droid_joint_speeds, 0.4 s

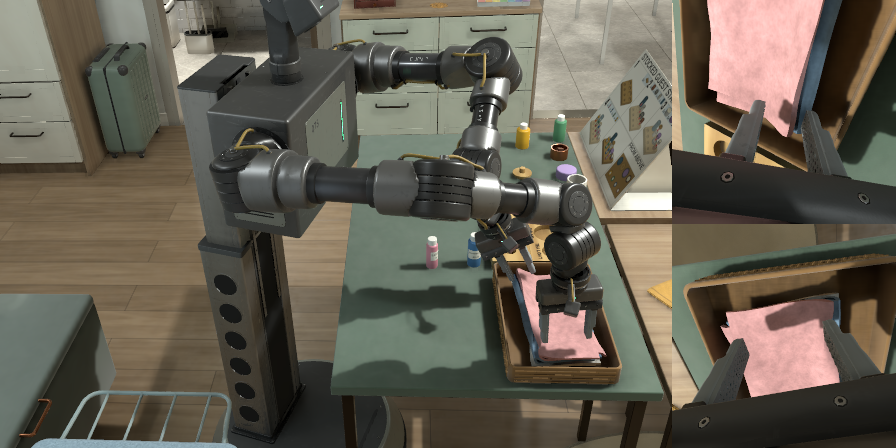R joints 100 5 -126 58 -62 24 -146, 668 -154 83, 6 1 -100, -92 -38 -6, 72. L joints 103 -7 -123 96 -67 -13 119, 550 31 70, 41 12 -90, -86 -26 -43, 36. Torso joints 726. Base. Camera 701 -1280 1081, -33 76 -56, 93 36 -6

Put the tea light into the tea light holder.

[0.16, 0.34, 0.24, 0.71, -0.06, -0.36, 0.42, 0.35, 0.13, 0.07, 0.16, 0.09, -0.07, 0.23, -0.01, 0.58, 0.000, 0.000, 0.000, 0.000]
